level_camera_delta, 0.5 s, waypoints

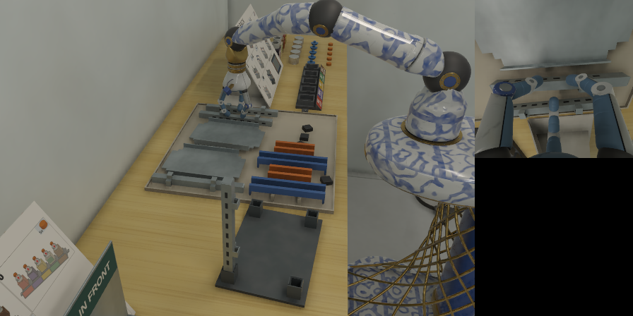R -4 701 1355, 0 100 0, -65 0 76, 42, tips 0 -28 147, 27 16 148, -24 14 146. Base. Camera 749, 0 55 84, 100 0 0

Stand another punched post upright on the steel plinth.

R499518498500500500499t500500499i498498499m500500500
